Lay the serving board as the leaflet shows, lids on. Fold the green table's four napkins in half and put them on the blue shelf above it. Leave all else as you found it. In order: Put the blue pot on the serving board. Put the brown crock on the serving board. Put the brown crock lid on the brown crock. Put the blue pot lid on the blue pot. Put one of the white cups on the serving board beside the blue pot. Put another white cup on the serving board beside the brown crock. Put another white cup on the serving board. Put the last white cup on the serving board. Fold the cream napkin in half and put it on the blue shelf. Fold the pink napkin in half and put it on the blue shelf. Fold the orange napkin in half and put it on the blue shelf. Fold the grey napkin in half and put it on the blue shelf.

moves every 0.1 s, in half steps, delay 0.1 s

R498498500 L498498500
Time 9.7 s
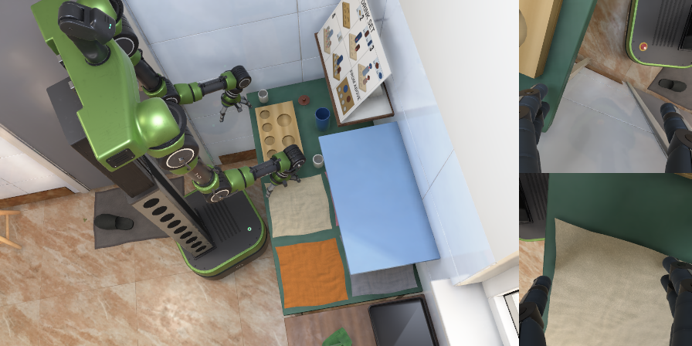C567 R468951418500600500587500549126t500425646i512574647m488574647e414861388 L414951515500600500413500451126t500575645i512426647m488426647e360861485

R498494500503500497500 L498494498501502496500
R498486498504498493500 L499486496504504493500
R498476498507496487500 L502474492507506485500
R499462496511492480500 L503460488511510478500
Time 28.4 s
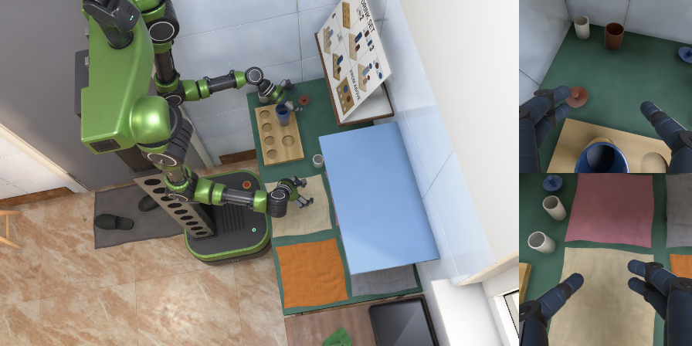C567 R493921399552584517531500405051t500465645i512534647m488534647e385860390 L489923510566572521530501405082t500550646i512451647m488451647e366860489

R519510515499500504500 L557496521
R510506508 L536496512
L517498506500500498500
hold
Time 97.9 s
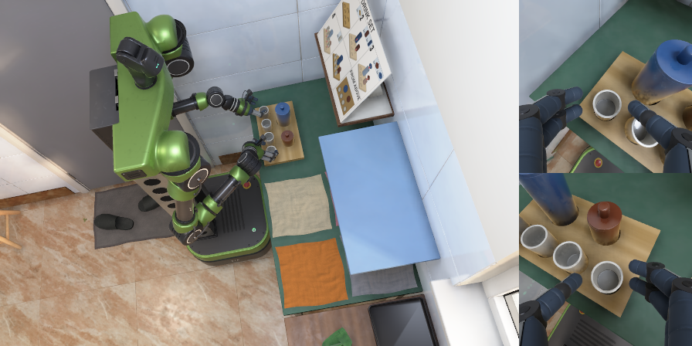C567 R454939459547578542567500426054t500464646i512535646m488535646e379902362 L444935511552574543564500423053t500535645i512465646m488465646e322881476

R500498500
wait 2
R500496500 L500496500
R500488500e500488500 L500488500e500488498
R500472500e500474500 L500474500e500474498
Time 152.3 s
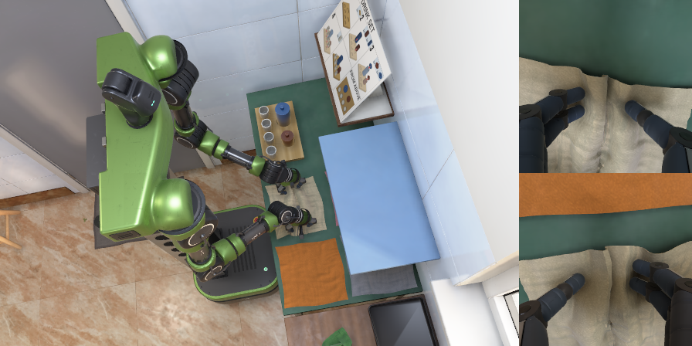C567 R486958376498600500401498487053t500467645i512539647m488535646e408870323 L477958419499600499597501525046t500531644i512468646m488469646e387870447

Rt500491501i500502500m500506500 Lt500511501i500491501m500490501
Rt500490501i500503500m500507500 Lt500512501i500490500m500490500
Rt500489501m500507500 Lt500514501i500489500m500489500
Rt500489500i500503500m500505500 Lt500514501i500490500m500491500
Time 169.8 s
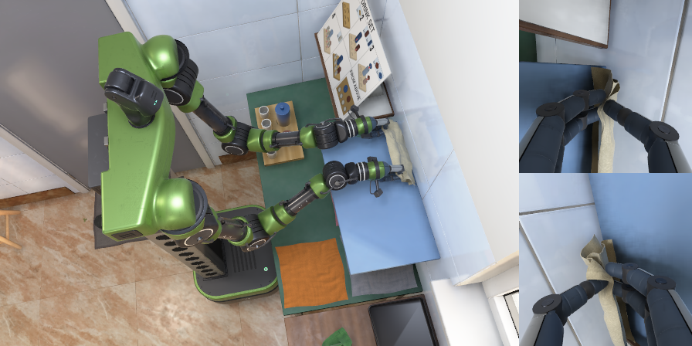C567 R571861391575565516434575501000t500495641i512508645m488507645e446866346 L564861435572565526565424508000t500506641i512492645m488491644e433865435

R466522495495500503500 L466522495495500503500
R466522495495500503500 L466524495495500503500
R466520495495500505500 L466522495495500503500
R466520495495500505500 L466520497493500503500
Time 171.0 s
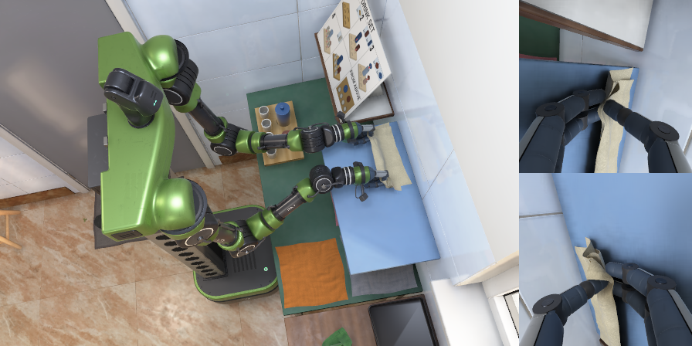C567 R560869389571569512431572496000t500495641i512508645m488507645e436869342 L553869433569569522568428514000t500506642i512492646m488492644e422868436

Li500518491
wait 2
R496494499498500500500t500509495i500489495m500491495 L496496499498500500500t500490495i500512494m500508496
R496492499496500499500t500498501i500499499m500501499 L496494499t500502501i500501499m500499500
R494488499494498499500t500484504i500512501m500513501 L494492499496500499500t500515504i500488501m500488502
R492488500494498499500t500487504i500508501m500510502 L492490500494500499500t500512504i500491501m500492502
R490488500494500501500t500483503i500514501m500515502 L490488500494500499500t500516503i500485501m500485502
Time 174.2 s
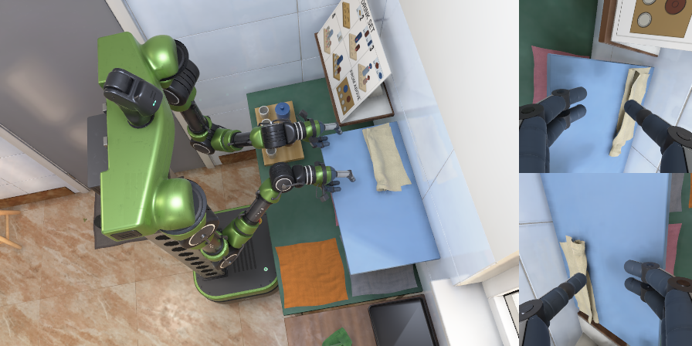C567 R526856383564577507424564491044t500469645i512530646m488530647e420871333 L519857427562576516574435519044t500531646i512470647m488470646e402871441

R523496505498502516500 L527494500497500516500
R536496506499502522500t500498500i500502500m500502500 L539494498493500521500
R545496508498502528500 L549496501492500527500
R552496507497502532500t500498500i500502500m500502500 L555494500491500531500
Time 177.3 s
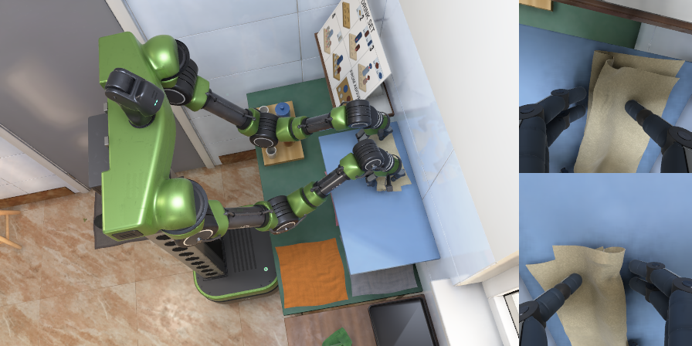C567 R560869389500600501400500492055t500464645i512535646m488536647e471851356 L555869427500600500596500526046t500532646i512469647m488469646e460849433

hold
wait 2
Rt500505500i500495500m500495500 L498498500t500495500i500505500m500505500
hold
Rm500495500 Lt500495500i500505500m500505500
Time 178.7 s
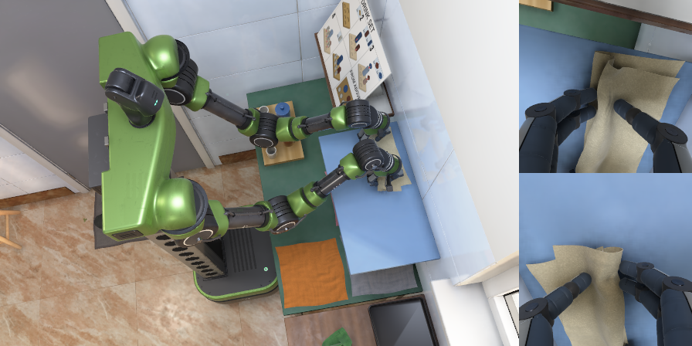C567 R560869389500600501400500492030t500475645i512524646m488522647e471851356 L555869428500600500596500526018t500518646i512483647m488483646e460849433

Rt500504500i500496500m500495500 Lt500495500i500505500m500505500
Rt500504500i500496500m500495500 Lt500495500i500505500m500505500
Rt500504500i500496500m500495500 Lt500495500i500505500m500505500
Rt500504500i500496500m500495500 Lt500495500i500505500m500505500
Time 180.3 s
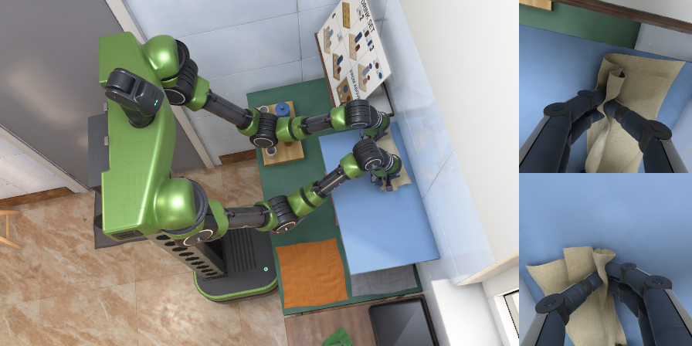C567 R560869389500600501400500492000t500490647i512508647m488505649e472851356 L555869428500600500596500526000t500506646i512495647m488494647e460849433

Rt500503498i500495499m500495498
Rt500515494i500492496m500488495
Rt500524488i500486492m500481490
Rt500530483i500480488m500475486
hold
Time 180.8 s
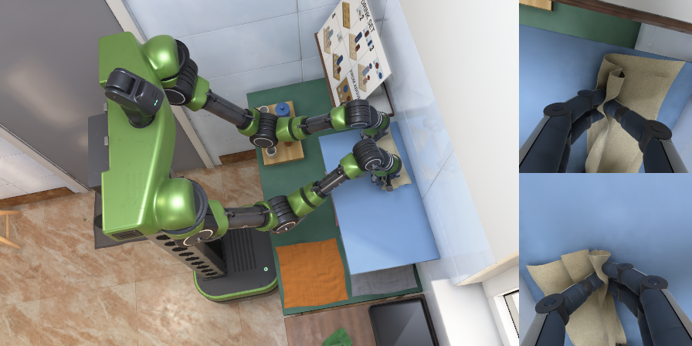C567 R560869389500600501400500492000t500491646i512504647m488505648e472851356 L555869428500600500596500526000t500506646i512495647m488494647e460849433

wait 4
R494498499499500496500 L494496501501500496500
R490494500500500492500 L490494500502500492500
R484490498499498485500 L482490498503500486500
R478486499500498480500 L476486499504500480500
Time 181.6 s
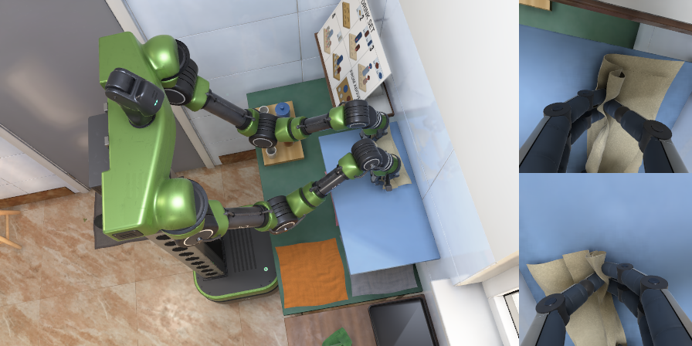C567 R560868389502600501400502492000t500492646i512504646m488504648e471852356 L555868427502600500596498526000t500506646i512495647m488494647e459850433

R472486498501498476500 L470486497507498477500
R468486497502498472500 L466486497508498473500
R466490497503498470500 L464490498508498471500
R466494497503498468500 L464494498509500469500
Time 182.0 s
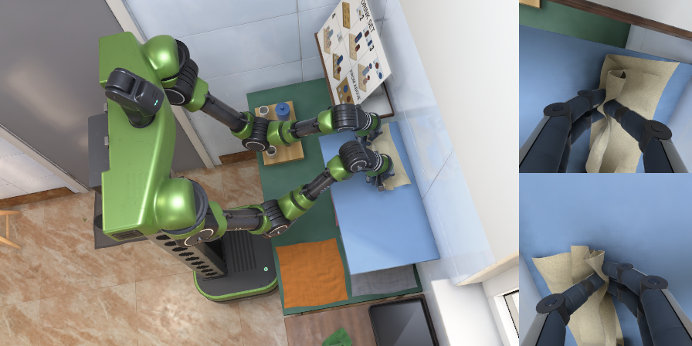C567 R556867389515599501402515491000t500492646i512504646m488504648e464856354 L551866427514599504595485527000t500506646i512495647m488494647e453855433

R466498497503498468500 L464498498509500469500
R468500497503498468500 L466500497509500469500
R470502497503496468500 L466502497509500469500
R472502496503496468500 L468502497509502469500
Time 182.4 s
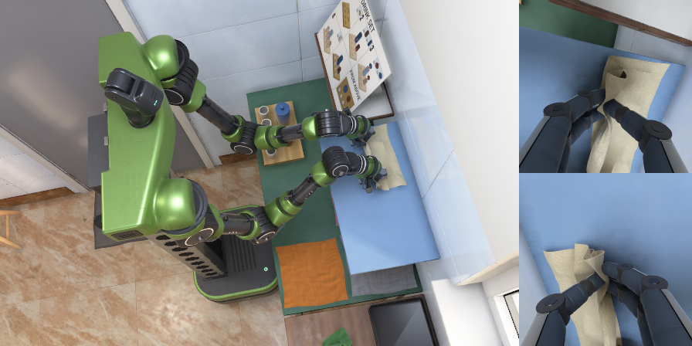C567 R552866389531595503406531490000t500492646i512504646m488504648e454862351 L546866427530595508592469526000t500506646i512495648m488494647e442861433

R472504496503496468500 L470504497507502469500
R474504496503496468500t500527484 L472506498507502469500
R476506497503496470500 L474508498506502471500
R478506497504496472500 L476506499508502473500
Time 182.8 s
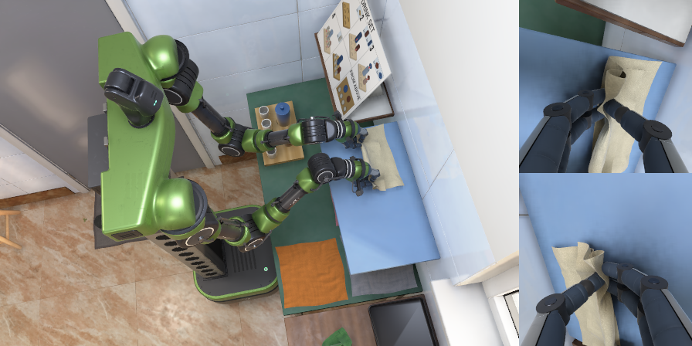C567 R548867388546588506412547489000t500492646i512504646m488504648e443867346 L542867426545588512585453523000t500506646i512495648m488494647e430866434

R482506498503496476500 L480506498507502477500
R486504499502498482500 L484504498506502483500
R490502498501498488500 L490502498503500488500
hold
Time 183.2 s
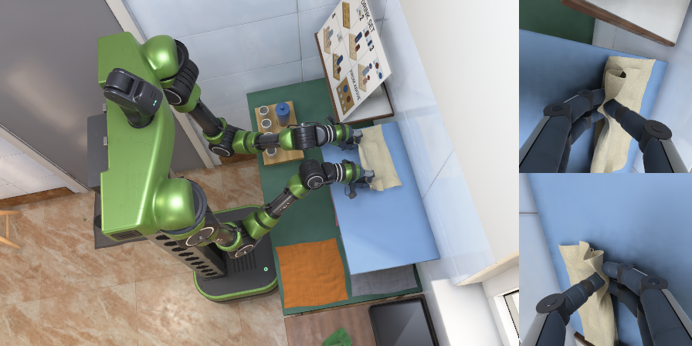C567 R546868388557582508419557488000t500492646i512504647m488504648e434869341 L540868426555582514580443520000t500506646i512495648m488494647e420869436

hold
hold
hold
R496498499503500497500t500526484i500481489m500476486 L496498501501502496500i500522488
R494496499504500493500t500520489i500486492m500483490 L494498501504504491500t500480488i500517491m500517491
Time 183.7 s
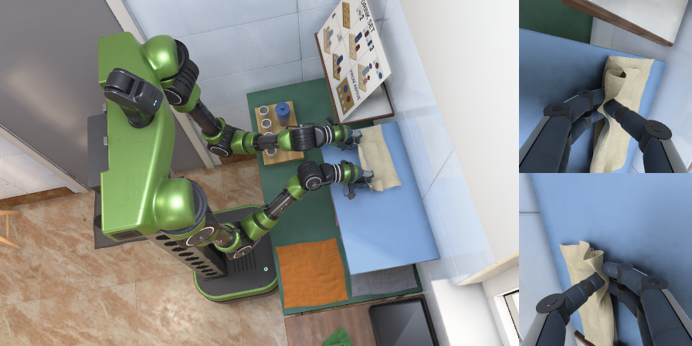C567 R546868388558581508420559488000t500492646i512504647m488504648e433869340 L540868426557581515578441521000t500506646i512495648m488494647e419869436

R492494498503500488500t500503497i500502498m500500497 L489496502505504489500t500498497i500500497m500501497
R490494498503500486500t500499500i500504500m500504499 L488496499505504487500t500502500i500498499m500499499
R486492499503500486500t500488501i500513501m500513499 L486494499503502486500t500512500i500489499m500489499
R482494498503500486500t500482501i500518501m500518499 L482494496503500486500t500520501i500482500m500483500
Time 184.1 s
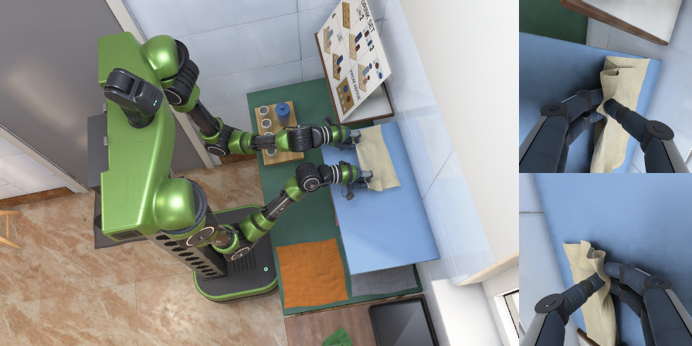C567 R545867388562578509423562489000t500492645i512507646m488507647e430870339 L539867426561578515576437518000t500506645i512493647m488493646e416869437

R478494497503500488500t500485500i500514500m500515499 L478494497503500488500t500517500i500485500m500485500
R474494496t500494500i500507500m500507500 L472494496t500507500i500492500m500492500
R468496495499500494500i500501500m500501500 L468496495501500494500i500499500m500499500
R464496494t500502500 L464496494t500498500
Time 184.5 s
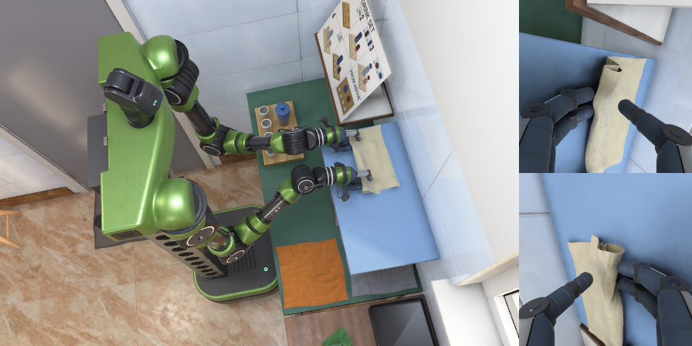C567 R543866387567574510427567489029t500476646i512522647m488522646e426870336 L536866426566574516572433517029t500524645i512478646m488478646e411870438

R459498493i500499500 L459498493
R456498494 L457496492
R452494494500500502500 L453494492500500502500
R454490494501502506500m500501500 L454488494499500506500
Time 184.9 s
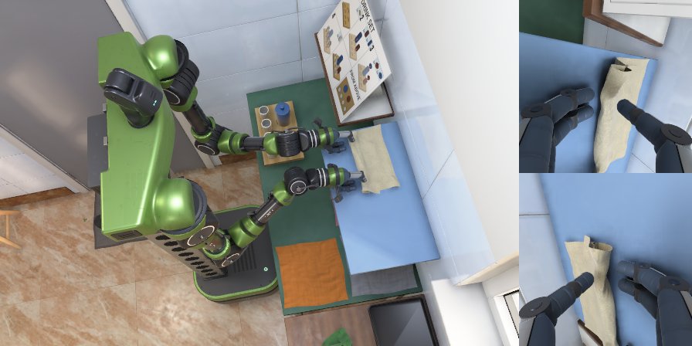C567 R537866386568573510428569489027t500478646i512521647m488522646e421871334 L531866425567573516571431517026t500522645i512479646m488479646e406871439

R461480493499502512500t500504499i500497500m500498500 L460482495497500512500t500496499i500503500m500503500
R468474495498500518500t500503500m500497500 L468474495496500518500t500497500
R480464498497500524500t500505498i500496499m500497499 L480464498493500523500t500495498i500504499m500503499
R490458498496500528500t500511496i500491497m500491498 L490458498494500527500t500489496i500509497m500509497
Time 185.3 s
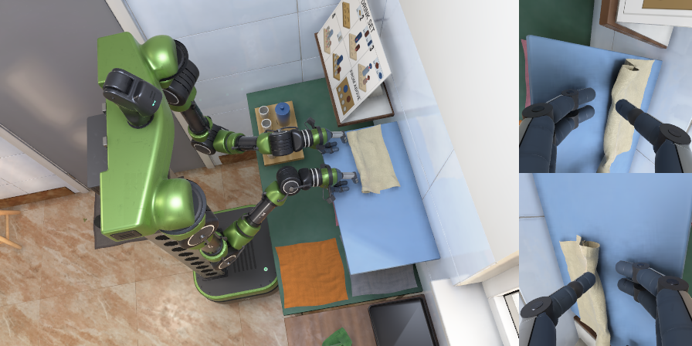C567 R531864385564576510425565490023t500480645i512519647m488521646e420871332 L525864424563576516574435517022t500520645i512481646m488481646e404871440

R500458500496500528500t500501500i500499500m500500501 L500458500494500527500t500499500i500501500m500501500
R506460501497500524500t500507498i500494498m500495498 L506462499495500523500t500493498i500506499m500506499
R506472501t500496502i500502501m500500501 L506472501496500518500t500504503i500498502m500498502
R502484500498500510500t500503499i500497499m500496499 Lt500496499i500503499m500503499
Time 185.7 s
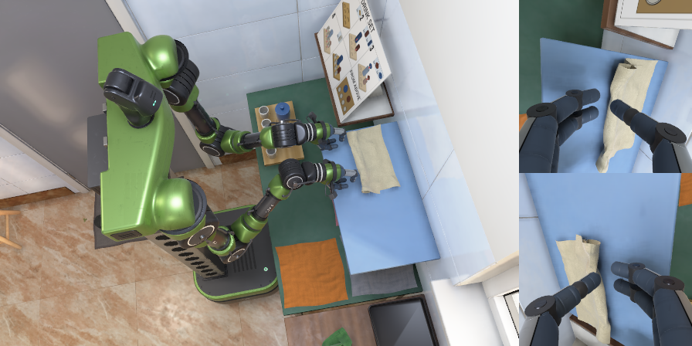C567 R531858385553584508416554488013t500486644i512515645m488516646e428870338 L524858424552584513582446520012t500514643i512485645m488485645e413870437

R498492500t500496503i500502502m500501502 Lt500504502i500498501m500498501
Rt500502500i500499500m500499500 Li500498501m500498501
Rt500497502i500502501m500502501
hold
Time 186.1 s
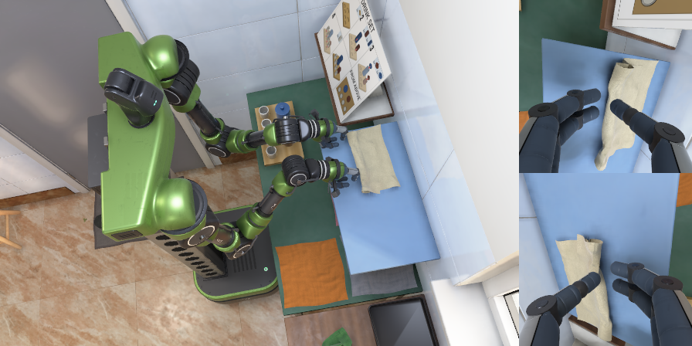C567 R531856385550587507414550488012t500485645i512514646m488515646e432870341 L524856424548587512584450520013t500515645i512485646m488485646e417869435

Rt500497501i500502501
hold
R500500500 L500500498
hold
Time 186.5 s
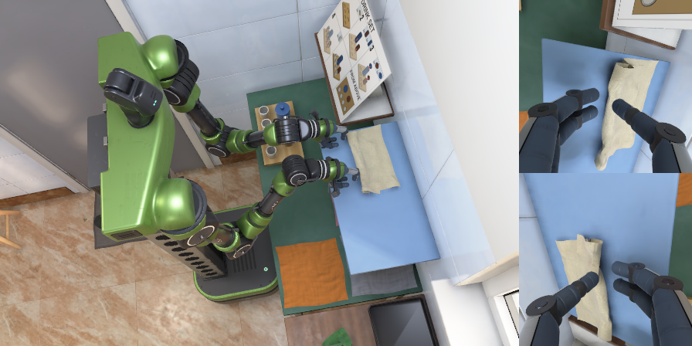C567 R531856385549587507414550488016t500483646i512516647m488516646e432870341 L525856424548587512584450520015t500517645i512484647m488484647e417869435

hold
R498500500
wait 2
R508500502500500502500m500499500 L508500502500500502500
R518500502501500506500t500501500i500499500m500499500 L522500503499500506500i500501500m500501500
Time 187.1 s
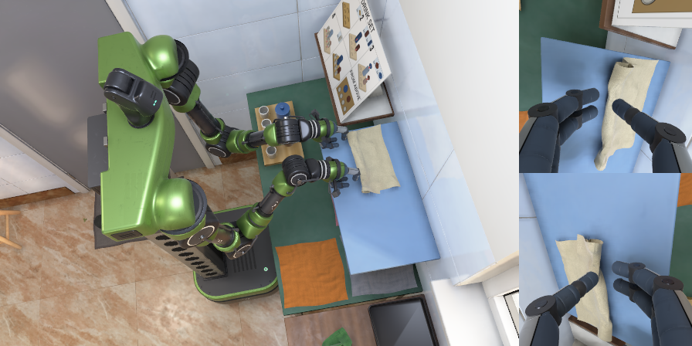C567 R531857385549587507414550488016t500483646i512516647m488516646e432870341 L525857424548587512584450520015t500517645i512484647m488484647e418869435

R536502506500500510500t500505498i500497499m500497499 L539500507498500510500t500497499i500503499m500503499
R552502507499502514500t500503500i500497500m500498500 L556502508497500514500t500498500i500502500m500502500
R566504508498502520500t500505498i500496499m500496499 L570502509494498517500t500495499i500504499m500504499
R574504510497504522500t500501501i500498501m500498501 L578504509494498519500t500499501i500502501m500502501
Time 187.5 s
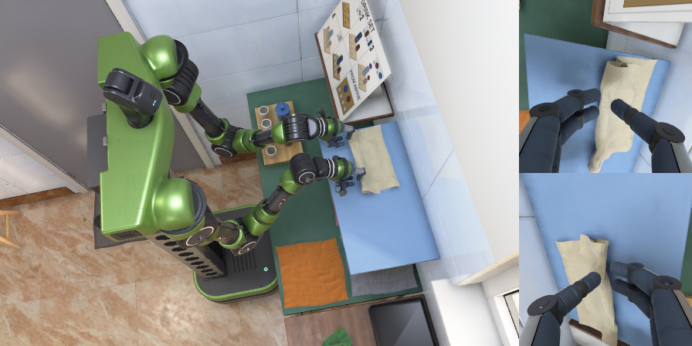C567 R537857386545589507412545488010t500486645i512514646m488514646e437868343 L531857424544589511587455521012t500515645i512486646m488486646e423868434

R575506511497504524500t500504498i500496499m500497499 L582504510493498521500t500497499i500503499m500503499
R574510510497504522500t500499501i500500501m500500501 L582508510495498521500t500491496i500508497m500508497
R570518507497502522500 L580516510495498521500t500500501i500499500m500500501
R564530506498500520500i500501500 L572528508496500520500t500503502i500498501m500498501
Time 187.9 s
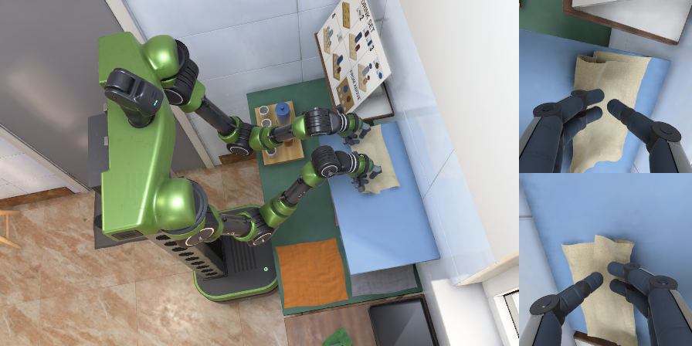C567 R548859388533594504406534489006t500488645i512511647m488512646e450864350 L544859426533594508591466523000t500509643i512492645m488491645e438863432

R551540503498500516500 L558540507494500517500
R536546502499500512500 L542548505
R522544503 L526546504496500507500
R510538502500500502500 L512538501
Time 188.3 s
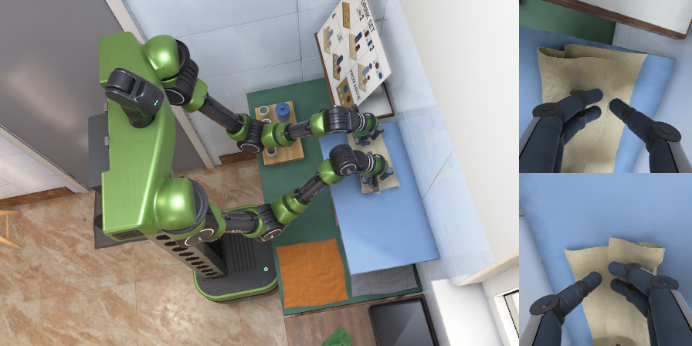C567 R556865389524597503404525489008t500487645i512512646m488513647e459860352 L553865427525597506594475524008t500513646i512488646m488488646e448858432

R502524500 L504524501
L500514500
hold
R498502500
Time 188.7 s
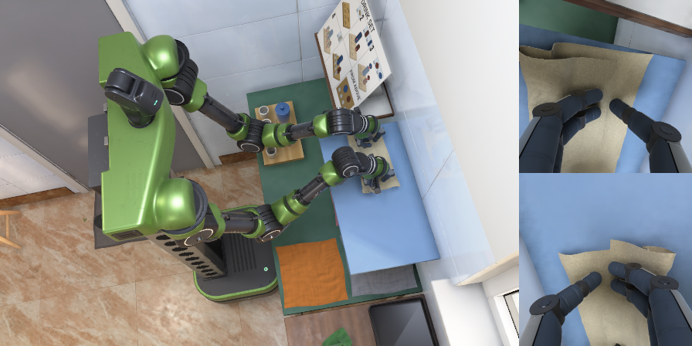C567 R557869389524597503404524489008t500487645i512512646m488513647e458860352 L554869427524597505594476524008t500513646i512488646m488488646e448858433

hold
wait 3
Rm500499499 L498500500
R498500500 L498502500
R500502500
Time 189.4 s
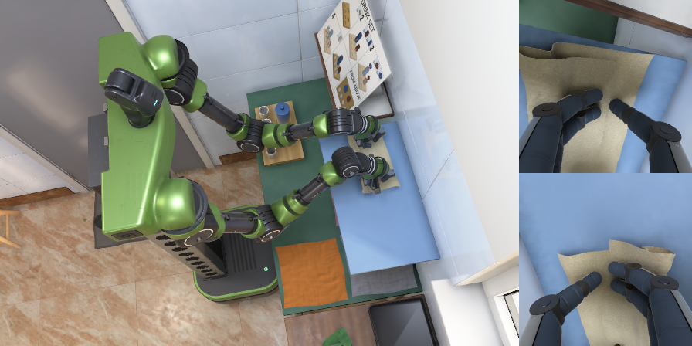C567 R557869389524597503404524489008t500487645i512512646m488512647e458860352 L554869427524597505594476524008t500513646i512488646m488488646e448858433

L498504500
R500502500
R500502500i500501501m500501501 L500504500
Li500499501m500499501
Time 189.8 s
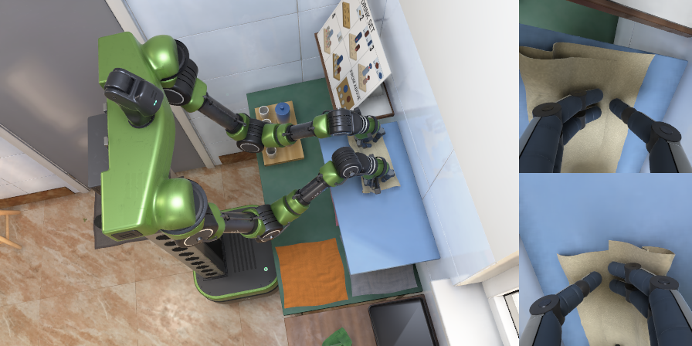C567 R558870389524597503404524489007t500487645i512511646m488511646e458860352 L554870427524597505594476524008t500513646i512489646m488489646e448858433

L500502500
Li500498501
Lm500498501
hold
Ri500502501 Li500497501
hold
Rm500502500 Lm500497501
hold
R500502500m500502501 L500502500
R502502500 L502502500
R506502501 L503502503i500497502
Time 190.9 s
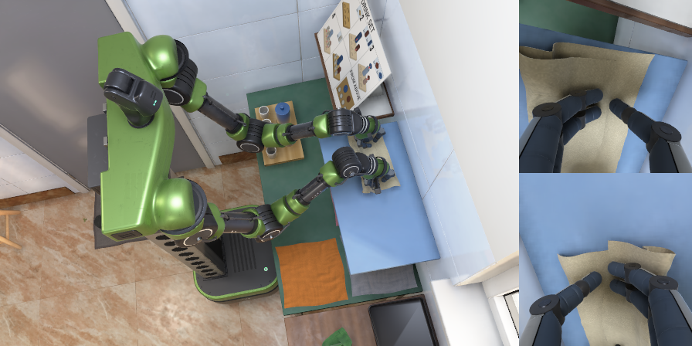C567 R558870389524597503404524489007t500487645i512511646m488512646e458860352 L554869427524597505594476524008t500513646i512488646m488488646e448858433

R509502504i500503501 L505502503
R511502505 L507502504m500498501
R513500505 L509502504
R515500505i500502501 L511502507
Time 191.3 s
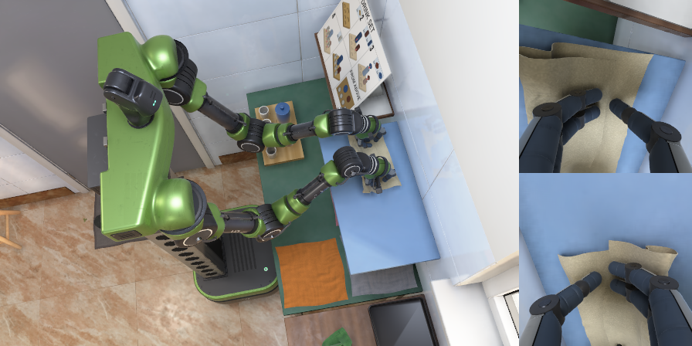C567 R559870389524597503404524489008t500487645i512512647m488512647e459859352 L555869427524597506594476524009t500513646i512488647m488487647e449857433

R515500505 L511500507
R515500505 L509500506m500500501
R513500505i500501501 L509500504i500498500
R513498505 L509500504
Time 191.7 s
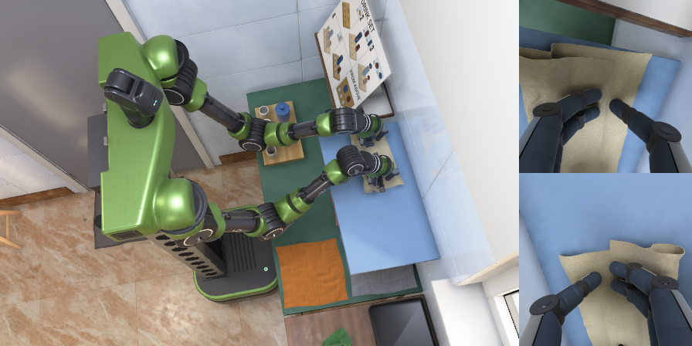C567 R561869390524597503404524489009t500487645i512513647m488513647e461858353 L557869428524597506594476524010t500513646i512487647m488486647e450857433

R513498505 L509500504i500499500
R511498505 L507500506m500500499
Ri500499500m500499499
Li500501500
